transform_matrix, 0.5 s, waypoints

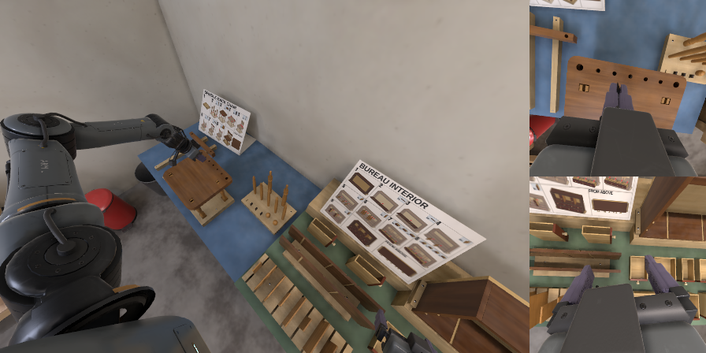R 410 -248 386, 60 -3 -80, 19 -97 17, 94. L 382 679 281, 35 0 -93, 0 -100 0, 6. Base. Head 46 57. Camera 209 50 997, 38 39 -84, 72 -69 0
right matrix: 0.779 0.190 0.598 0.410 0.257 -0.966 -0.028 -0.248 0.572 0.175 -0.801 0.386; gripper: 0.094
left matrix: 0.935 0.002 0.355 0.382 0.002 -1.000 0.000 0.679 0.355 0.001 -0.935 0.281; gripper: 0.006
base: 0.000 0.000 0.000
head: 0.804 0.995

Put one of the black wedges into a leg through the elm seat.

left matrix: 0.925 0.007 0.380 0.372 0.005 -1.000 0.006 0.748 0.380 -0.003 -0.925 0.263
head: 0.806 0.995
